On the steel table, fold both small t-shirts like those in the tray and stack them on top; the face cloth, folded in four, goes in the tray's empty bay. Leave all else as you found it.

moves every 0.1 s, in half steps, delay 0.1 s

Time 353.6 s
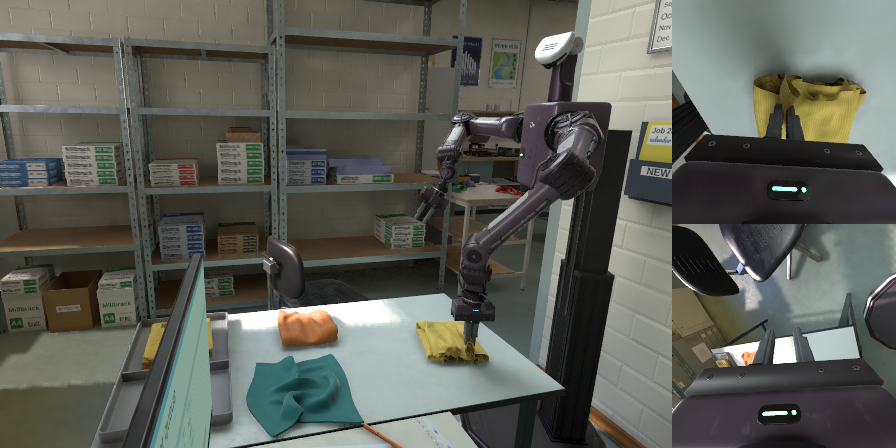C514 R584601668453588504588547493026e640507730 L597659529500600500400500501005e632532495

hold
hold
hold
L503498501501500504506
L503498501500500506500
L506498500500500513500
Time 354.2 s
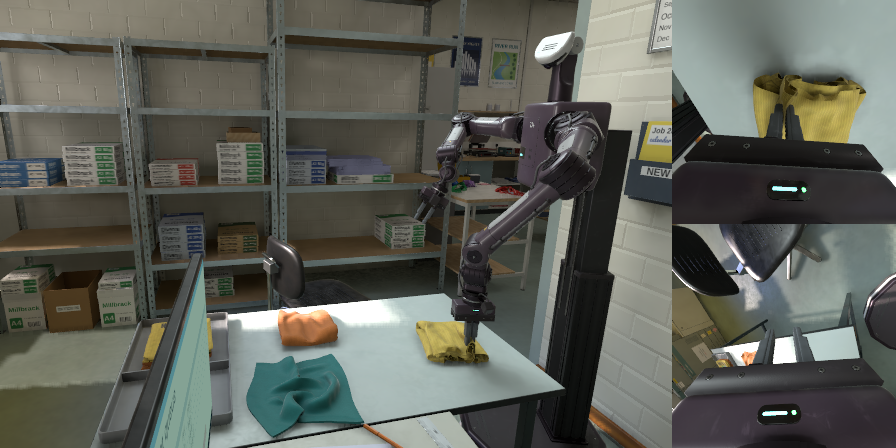C514 R584602668453588504588547493026e640507730 L597659529499600500400499501004e633531494

L508498499500500519500
L509500501500500523500
L510498503499500528500
L511498502500500530500
L511496500501500532500
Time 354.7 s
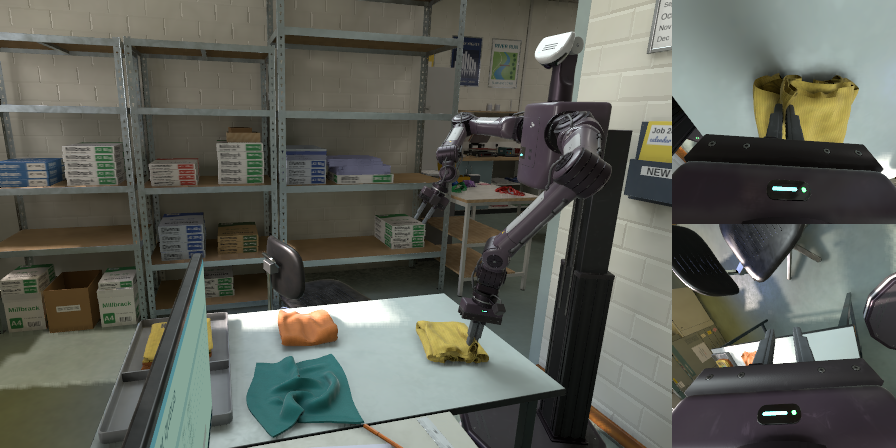C514 R584601668453588504588547493026e640507730 L599659529478598500402478501004e640530490

L511496502499500532500
L511498502499500532500
L511500500500502534500
L511500500500502536500
L511504500500500536500
